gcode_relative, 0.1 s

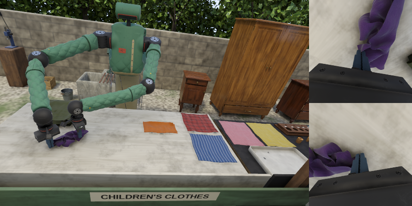R 918 -393 822, 0 0 -100, 72 -69 0, 2. L 841 -252 837, 0 0 -100, -82 -57 0, 2. Base. Camera 1654 65 1565, -86 14 -48, 9 99 12

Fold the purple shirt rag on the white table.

T1 G91 G1 X0.4 Y-1.4 Z7.0 A0.0 B0.0 C-3.3 S4.4
T2 G91 G1 X-0.5 Y1.1 Z7.1 A0.0 B-0.4 C-0.5 S0.0
